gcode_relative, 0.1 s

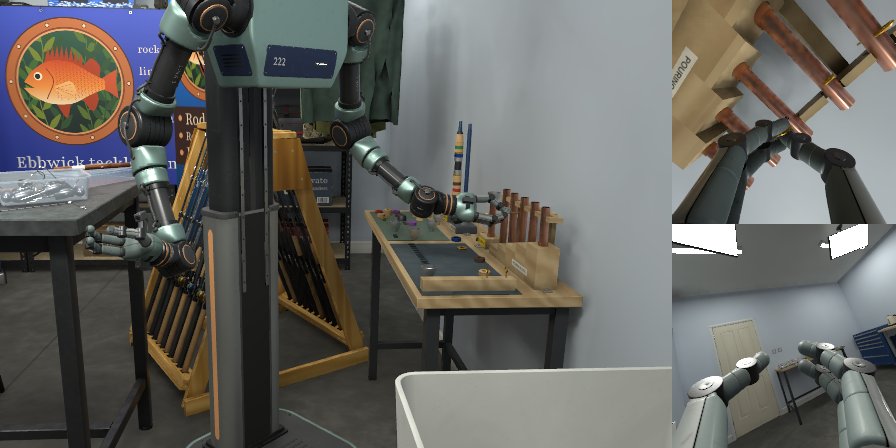R 79 -489 226, 29 -84 45, -86 -44 -28, 31, tips 0 -25 145, 12 23 147, -12 23 147. L 403 533 170, 72 69 -11, -40 54 74, 0, tips 0 4 144, 12 -2 145, -12 -3 145. Base. Camera 1120 -992 496, -65 73 -22, 74 67 1

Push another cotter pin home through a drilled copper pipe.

T1 G91 G1 X0.0 Y0.0 Z0.0 A0.0 B0.0 C0.0 S31.2
T2 G91 G1 X4.0 Y4.1 Z-0.8
